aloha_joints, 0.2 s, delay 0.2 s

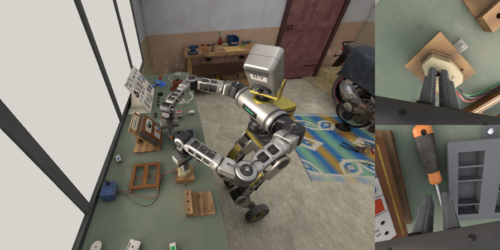R joints 97 41 -102 85 -84 83 -41, 509 -224 64, 0 0 -100, -99 11 0, 13. L joints 79 18 -74 77 -103 100 165, 509 69 69, 0 0 -100, 95 32 0, 7. Torso joints 329. Base. Camera 651 597 808, -23 -74 -63, -94 34 -5
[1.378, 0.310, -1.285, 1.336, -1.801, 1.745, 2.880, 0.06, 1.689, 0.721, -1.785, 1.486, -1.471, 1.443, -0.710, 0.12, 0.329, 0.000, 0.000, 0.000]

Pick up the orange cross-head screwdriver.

[1.393, 0.318, -1.311, 1.344, -1.781, 1.731, 2.487, 0.00, 1.660, 0.713, -1.792, 1.482, -1.489, 1.413, -0.704, 0.12, 0.329, 0.000, 0.000, 0.000]
